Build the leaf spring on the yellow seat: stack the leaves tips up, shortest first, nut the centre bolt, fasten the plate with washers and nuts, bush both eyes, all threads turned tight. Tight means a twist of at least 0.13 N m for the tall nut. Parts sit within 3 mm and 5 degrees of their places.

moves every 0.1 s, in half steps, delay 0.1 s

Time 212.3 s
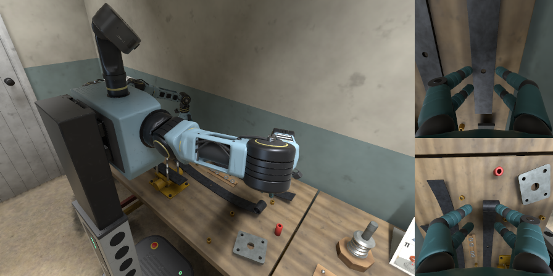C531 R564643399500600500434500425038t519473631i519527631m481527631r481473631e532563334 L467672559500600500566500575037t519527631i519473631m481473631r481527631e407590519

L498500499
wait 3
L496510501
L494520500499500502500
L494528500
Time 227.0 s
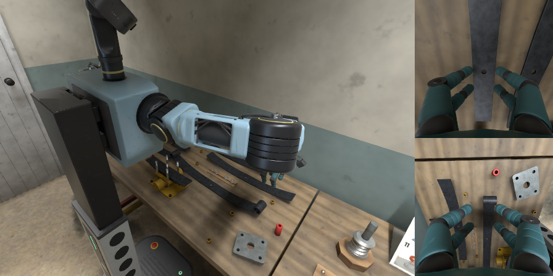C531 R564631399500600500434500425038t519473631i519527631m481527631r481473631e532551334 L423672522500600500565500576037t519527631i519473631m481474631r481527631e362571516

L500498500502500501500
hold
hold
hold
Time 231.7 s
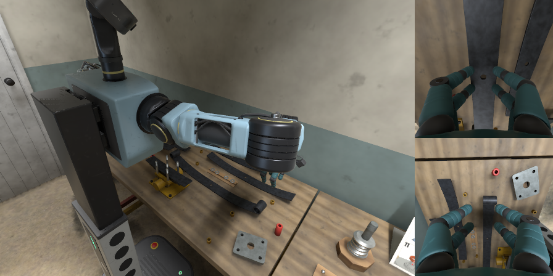C531 R564631399500600500434500425038t519473631i519527631m481527631r481473631e532551334 L424661520501600500566499575030t519522631i519476631m481476631r481523631e358569514

L554396417
L564416402e554482527
L568430390e573482534
L569444382e598486536
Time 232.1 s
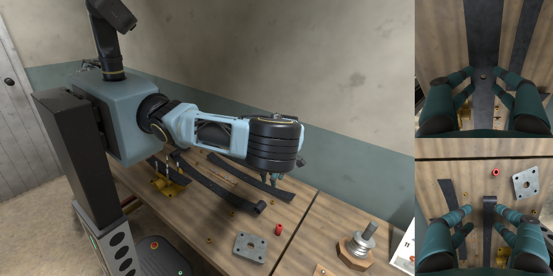C531 R564631399500600500434500425038t519473631i519527631m481527631r481473631e532551334 L433645508500600501566499576030t519522631i519476631m481476631r481523631e359566515

L569452376e608490536
L566462372498500499500e623494530
L562468369e636494522
L559476366
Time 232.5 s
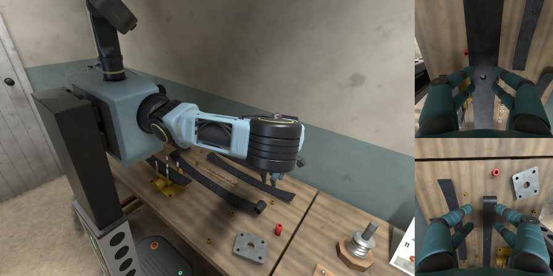C531 R564631399500600500434500425038t519473631i519527631m481527631r481473631e532551334 L444638489500600501565500576030t519522631i519476631m481476631r481523631e375565521

L557480365
L550486369
L542492373
L530500383
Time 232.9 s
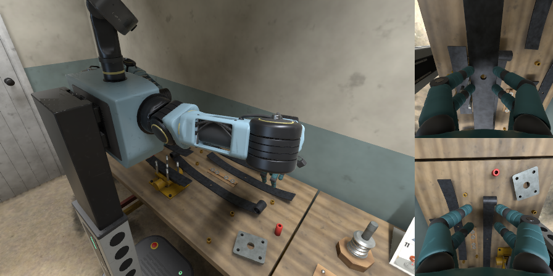C531 R564631399500600500434500425038t519473631i519527631m481527631r481473631e532551334 L452636471500600501565500576030t519522631i519476631m481476631r481523631e399565522

L522504393
L515510410
L507510424
L502510439
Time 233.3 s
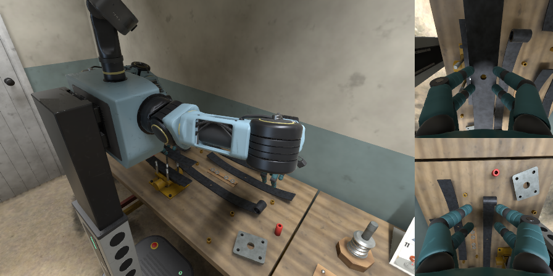C531 R564631399500600500434500425038t519473631i519527631m481527631r481473631e532551334 L457637453500600500565500576030t519522631i519476631m481476631r481523631e417569517

L499508453
L497506467
L495504477
L495502483
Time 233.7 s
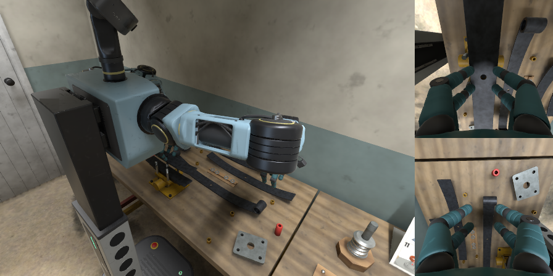C531 R564631399500600500434500425038t519473631i519527631m481527631r481473631e532551334 L458640445500600500565500576030t519522631i519476631m481476631r481523631e425572513

L496500488
L497500490
L498498495
hold
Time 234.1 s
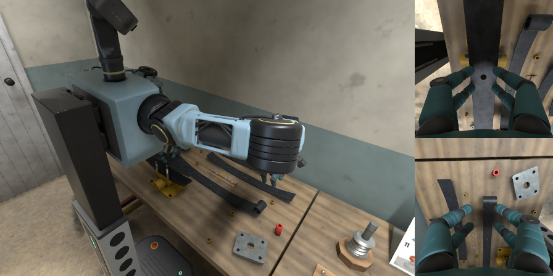C531 R564631399500600500434500425038t519473631i519527631m481527631r481473631e532551334 L458641443500600500565500576030t519522631i519476631m481476631r481523631e427573511

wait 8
L496494501
hold
hold
hold
L496496499
L496500499
L496506499502500501500
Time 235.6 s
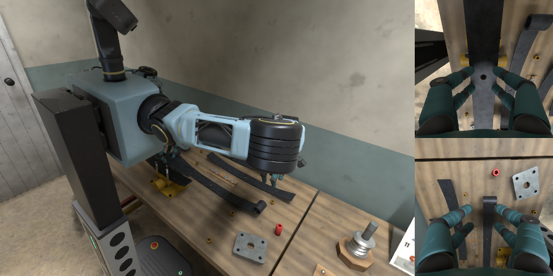C531 R564631399500600500434500425038t519473631i519527631m481527631r481473631e532551334 L458641443500600500565500576030t519522631i519476631m481476631r481523631e427573511

L496508499
L496510499
L496510499
L496510499500502500500
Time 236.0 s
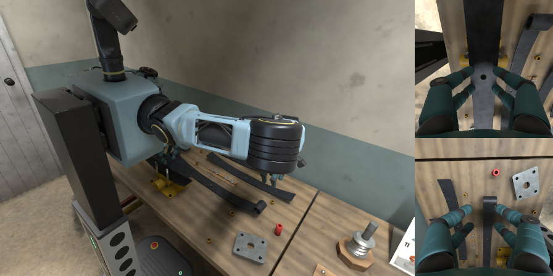C531 R564631399500600500434500425038t519473631i519527631m481527631r481473631e532551334 L458642443500600500565500576030t519522631i519476631m481476631r481523631e427574511

L498510499
L497510501
L497510501500500500500
L496510501
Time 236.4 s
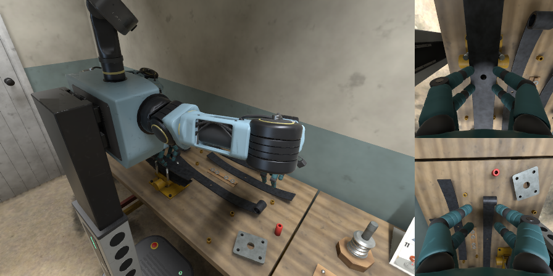C531 R564631399500600500434500425038t519473631i519527631m481527631r481473631e532551334 L458645442500600500566500575030t519522631i519476631m481476631r481523631e427575511

L496508499
hold
hold
hold
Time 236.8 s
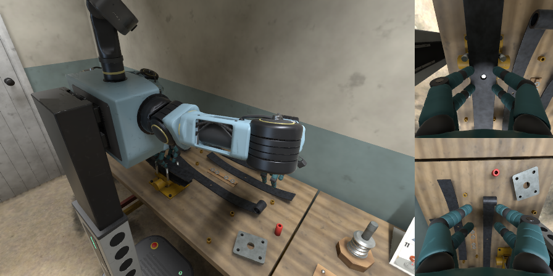C531 R564631399500600500434500425038t519473631i519527631m481527631r481473631e532551334 L458647442500600500566500575030t519522631i519476631m481476631r481523631e427576510

hold
L496508501
L496522501
L497538501
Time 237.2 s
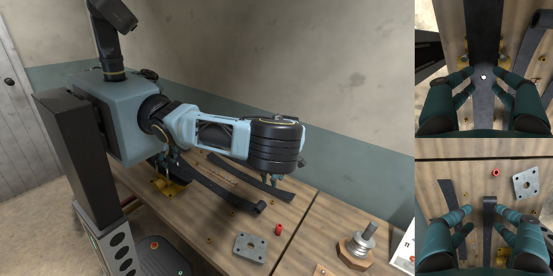C531 R564631399500600500434500425038t519473631i519527631m481527631r481473631e532551334 L458648442500600500566500575030t519522631i519476631m481476631r481523631e427576510

L497542501
L497538503
L496528501
hold
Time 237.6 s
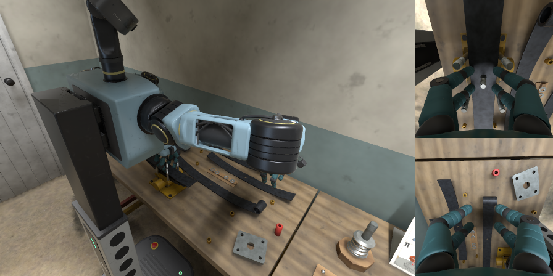C531 R564631399500600500434500425038t519473631i519527631m481527631r481473631e532551334 L458655443500600500566500575030t519522631i519476631m481476631r481523631e427580510

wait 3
L496504501t500474488i500539479m500538480r500462479
L496502501t500486495i500523491m500523491r500478491
Lt500501500i500502499m500502499r500499499
L496500501t500507500i500494500m500494500r500507500
Lt500508500i500493500m500493500r500508500
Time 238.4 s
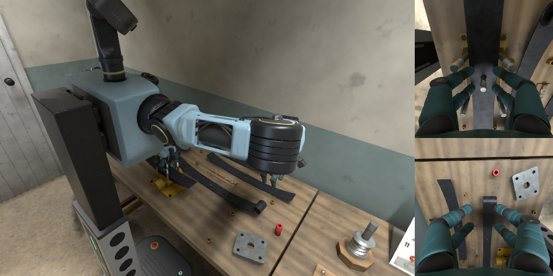C531 R564631399500600500434500425038t519473631i519527631m481527631r481473631e532551334 L458656443500600500566500575030t519523631i519476631m481476631r481523631e427580509

L496494501t500509500i500492500m500492500r500509500
L497480501t500504500m500495500r500507500e504484501
L498458499t499500500i500501500m500501500r500501500e502474505
L497430501t500492499i500512498m500511498r500488498e500458511
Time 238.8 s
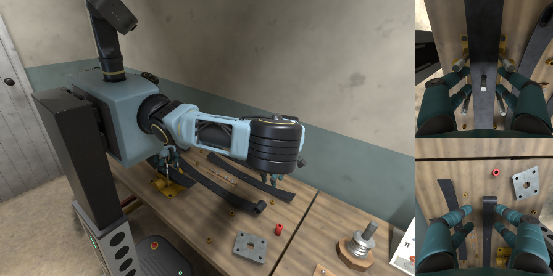C531 R564631399500600500434500425038t519473631i519527631m481527631r481473631e532551334 L457655443500600500566500575046t519531631i519469631m481469631r481531631e427580509

L494410511t500496500i500504500m500503500r500496500
L488412547t500490498i500514497m500514497r500485497
L480430588500502500500t500501501i500497501m500497501r500502501
L475460620m500497501
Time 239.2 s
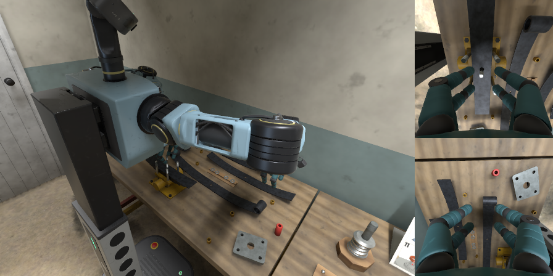C531 R564631399500600500434500425038t519473631i519527631m481527631r481473631e532551334 L457642446500600500566500575029t518524630i519479630m481478630r481522630e425573512

L472484636
L472502643500502500500
L471514644
L471526643502502501500
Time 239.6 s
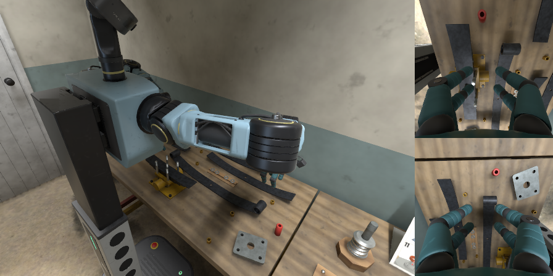C531 R564631399500600500434500425038t519473631i519527631m481527631r481473631e532551334 L454639464500600500567500575037t518527631i519474631m481474631r481526631e405567521

L472534641502502501500
L473544639e408498497
L473550639502502501500
L475558638
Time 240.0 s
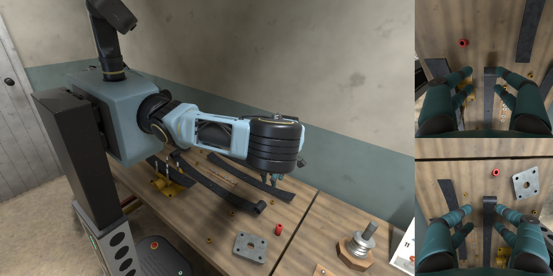C531 R564631399500600500434500425038t519473631i519527631m481527631r481473631e532551334 L449645489500600499568501574037t518527631i519473631m481473631r481527631e385566522

L477562634
L478568630
L477572627503502499500
L477574627
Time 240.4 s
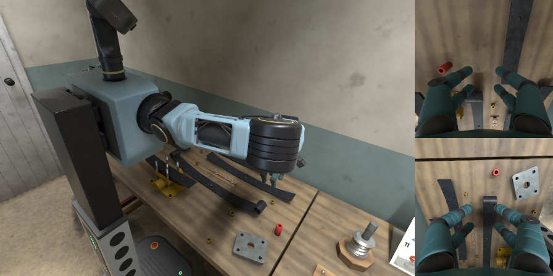C531 R564631399500600500434500425038t519473631i519527631m481527631r481473631e532551334 L446655511500600499568501573037t518527631i519473631m481473631r481527631e377568521

L477574626
L478570624503502499500
L480564618e525520502
L482552602
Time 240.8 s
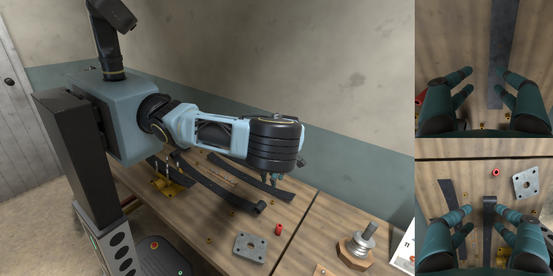C531 R564631399500600500434500425038t519473631i519527631m481527631r481473631e532551334 L443666530500600499569501572037t518527631i519473631m481473631r481527631e377572521

L486536578
L490520547
hold
hold
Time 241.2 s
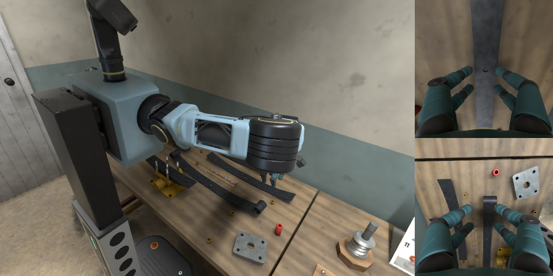C531 R564631399500600500434500425038t519473631i519527631m481527631r481473631e531551334 L441672543500600499569500572037t518527631i519473631m481473631r481527631e381574521

L499500502
hold
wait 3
L496510501
L495520502
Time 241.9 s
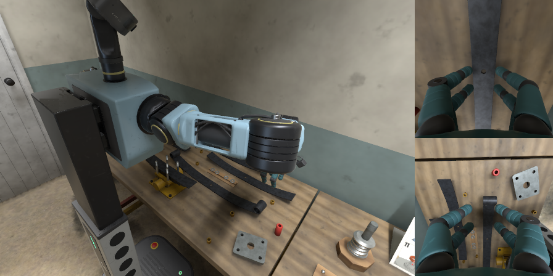C531 R564631399500600500434500425038t519473631i519527631m481527631r481473631e531551334 L441672543500600500569500572037t518527631i519473631m481473631r481527631e381574521

L495528502499502502500
L497530501
L497528501
L498524499
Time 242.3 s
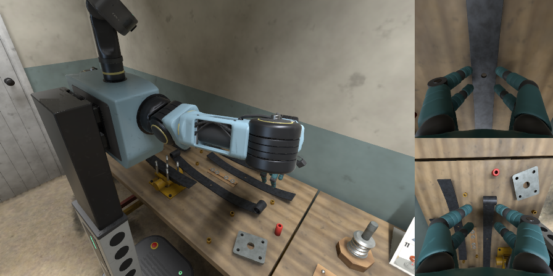C531 R564631399500600500434500425038t519473631i519527631m481527631r481473631e531551334 L440676544499600500570501572037t518527631i519473631m481473631r481527631e383576521

L498516499
hold
hold
Lt500495500i500505500m500504500r500495500
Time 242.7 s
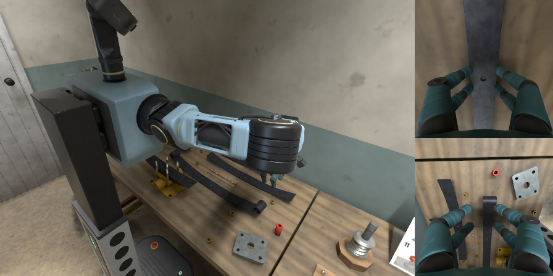C531 R564631399500600500434500425038t519473631i519527631m481527631r481473631e531551334 L441678544499600500570501572037t518527631i519473631m481473631r481527631e384578521

hold
Lt500494500
Lt500494500i500505500m500504500r500495500
Lt500494500i500501500m500504500r500495500
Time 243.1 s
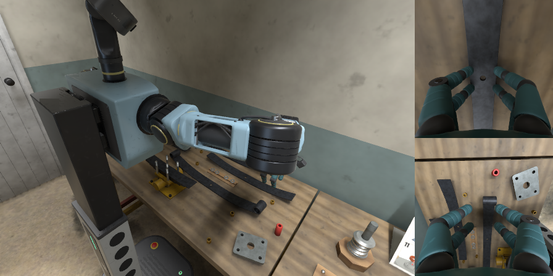C531 R564631399500600500434500425038t519473631i519527631m481527631r481473631e532551334 L441678544499600500570500572032t518524631i519475631m481475631r481524631e384578521

Lt500494500m500499500r500495500
Lt500499500r500495500
Li500501500r500495500
Lt500497499i500502499m500502500r500498499
Lt500487496i500518495m500518495r500483494
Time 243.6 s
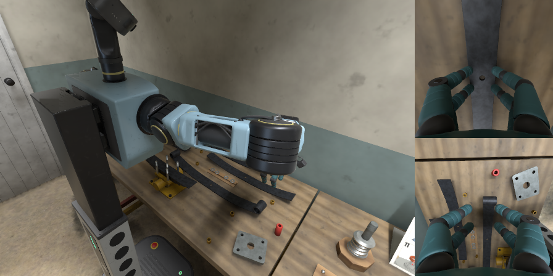C531 R564631399500600500434500425038t519473631i519527631m481527631r481473631e532551334 L441678544500600500570500572030t518521632i519474631m481474631r481521631e384578521

L495510496500500500500t500477490i500533486m500533486r500468484
Lt500470485i500543477m500542477r500459475
hold
L495512496
hold
L495510496
hold
L495508496
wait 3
L495506496
L495502496
L495498496
L496488494
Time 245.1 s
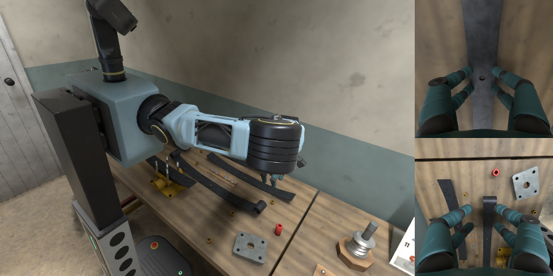C531 R564631399500600500434500425038t519473631i519527631m481527631r481473631e531551334 L441678544500600501570500572030t518520631i519474631m481474631r481521631e384577521

L498470489
L504446470500498500500
L515420444
L525404416500498500500
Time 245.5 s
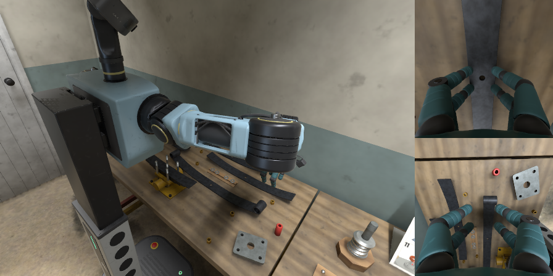C531 R564631399500600500434500425038t519473631i519527631m481527631r481473631e531551334 L441676543500600500570500572030t518520631i519474631m481474631r481521631e382576521

L531402394
L533408382500498500500e495464502
L533416374e509470503
L532422371498498499500e518474504
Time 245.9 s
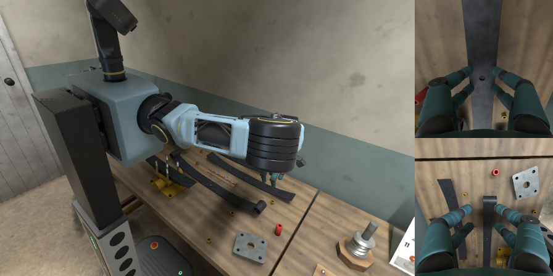C531 R564631399500600500434500425038t519473631i519527631m481527631r481473631e531551334 L445661528500600501569499573030t518520631i519474631m481474631r481520631e378570521

L531426369e526480505
L528430366e539482505
L525432362497500501500
L523436360
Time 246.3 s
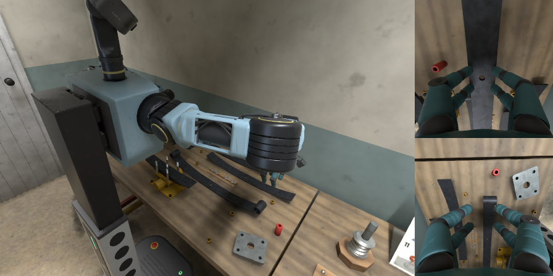C531 R564631399500600500434500425038t519473631i519527631m481527631r481473631e532551334 L450650508500600501568499574030t518520631i519474631m481474631r481520631e381566522

L520440359497498501500
L518444356
L515450355
L510460355498500499500
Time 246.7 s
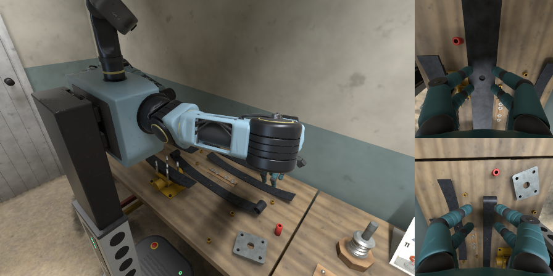C531 R564631399500600500434500425038t519473631i519527631m481527631r481473631e532551334 L454642489499600501567500574030t518520631i519474631m481474631r481520631e391564523

L507472358
L504486368498500499500e609506474
L502496380498500499500
L500504396
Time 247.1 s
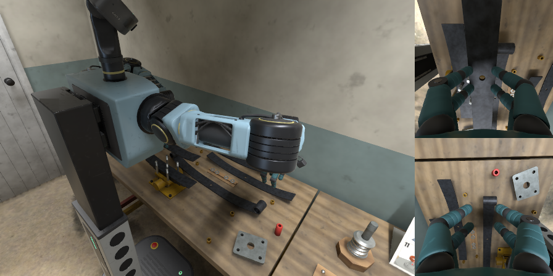C531 R564631399500600500434500425038t519473631i519527631m481527631r481473631e532551334 L456637464500600501566500575030t518520631i519474631m481474631r481520631e408565520

L499508413
L497510429498500499500
L498510446
L497508461
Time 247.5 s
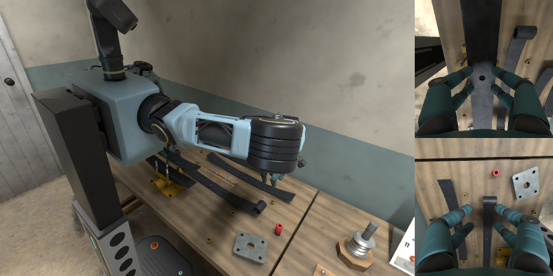C531 R564631399500600500434500425038t519473631i519527631m481527631r481473631e532551334 L457638450500600501566500575030t518520631i519474631m481474631r481520631e422568515

L497504473
L498502482
L498500487
L498498489
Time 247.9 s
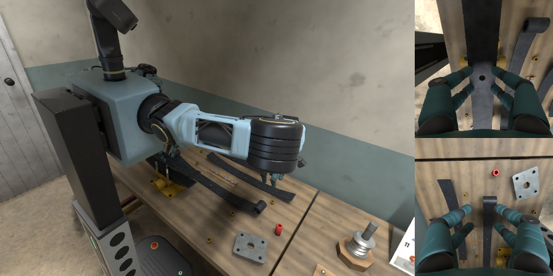C531 R564631399500600500434500425038t519473631i519527631m481527631r481473631e532551334 L457640444500600500566500575030t518520631i519474631m481474631r481520631e426570512

hold
hold
hold
hold
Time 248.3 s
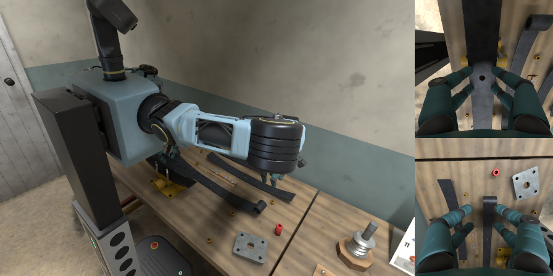C531 R564631399500600500434500425038t519473631i519527631m481527631r481473631e532551334 L457641442500600500566500575030t518520631i519474631m481474631r481520631e428571511

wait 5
L497498501
L499502502
L501504504
L501506504
L499508502
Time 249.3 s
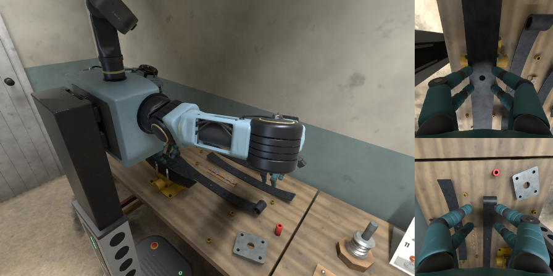C531 R564631399500600500434500425038t519473631i519527631m481527631r481473631e532551334 L457642443500600500566500575030t518520631i519474631m481474631r481520631e427571511

L497510501
L498510499
L497510501
L498508499500498500500
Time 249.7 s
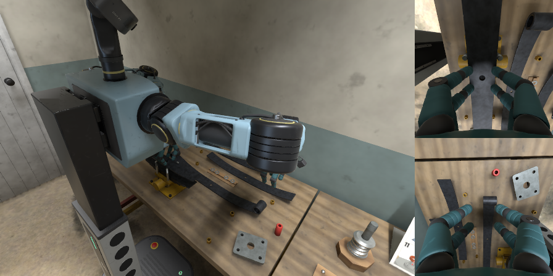C531 R564631399500600500434500425038t519473631i519527631m481527631r481473631e532551334 L458644443500600500566500575030t518520631i519474631m481474631r481520631e427572511

L497508501
L496508499
L496510499
L496510499
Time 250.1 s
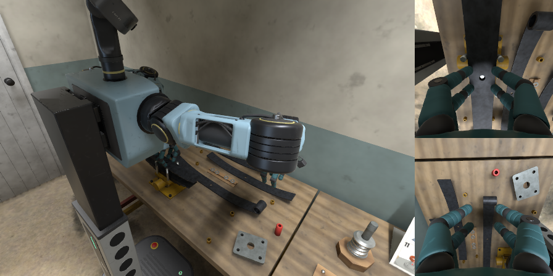C531 R564631399500600500434500425038t519473631i519527631m481527631r481473631e532551334 L458646443500600500565500576030t518520631i519474631m481474631r481520631e427573511

L496510499
L498510499
L497510501
L497508501
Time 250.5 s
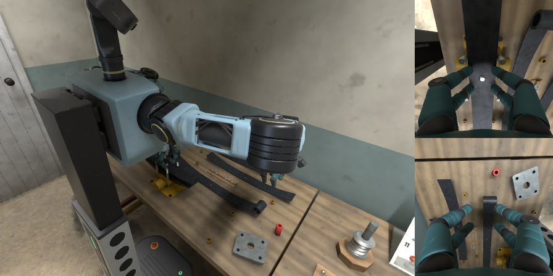C531 R564631399500600500434500425038t519473631i519527631m481527631r481473631e532551334 L458649443500600500565500576030t518520631i519474631m481474631r481520631e427575510

L496508501
L496508499
L496510499
L496510499
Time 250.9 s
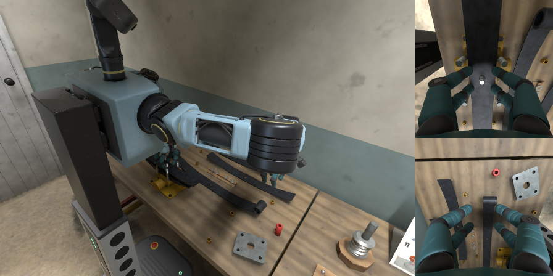C531 R564631399500600500434500425038t519473631i519527631m481527631r481473631e532551334 L458651443500600500565500576030t518520631i519474631m481474631r481520631e427576510

L496510499
L498510499
L498508499
L498506499
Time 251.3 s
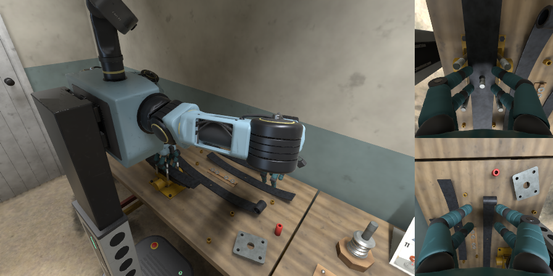C531 R564631399500600500434500425038t519473631i519527631m481527631r481473631e532551334 L458654443500600500565500576030t518520631i519474631m481474631r481520631e427577510

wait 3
L496504501t500474488i500539481m500538482r500464480
Lt500488495i500522492m500522492r500481492
Lt500504499i500503499m500503499r500502499
L497502501t500509500i500496500m500496500r500509500
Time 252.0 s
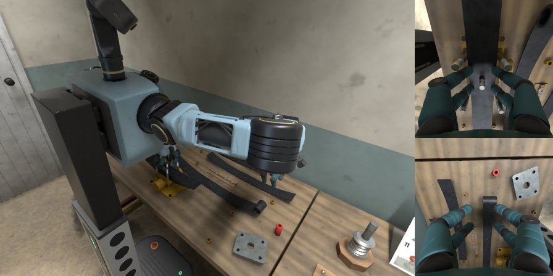C531 R564631399500600500434500425038t519473631i519527631m481527631r481473631e532551334 L458655443500600500565500576030t518521631i519474631m481474631r481521631e427578510

L497500501t500510500m500495500r500510500
L497496501t500510501i500494501m500494501r500511501
L497482501t500504500i500495500m500495500r500506500
L497462501t500496500i500503500m500503500r500496500e503474503
